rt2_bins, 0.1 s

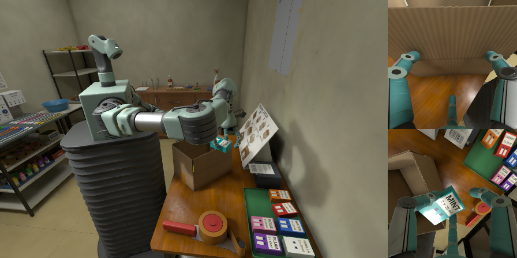R 494 -258 257, 6 -3 -100, -40 -92 0, 65, tips 0 -35 147, 40 23 147, -33 21 147. L 382 3 101, 26 -81 -53, -74 -52 43, 135, tips 0 75 147, 66 -38 146, -65 -38 147. Base. Camera 182 -881 662, 23 87 -44, 96 -27 -3

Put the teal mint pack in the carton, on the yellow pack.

0 113 146 125 128 130 118 166 128 128 128 128 128 128 128 128 128 128 128 128 128 128 128 12 128 128 128 128 128 128 128 128 128 128 128 128
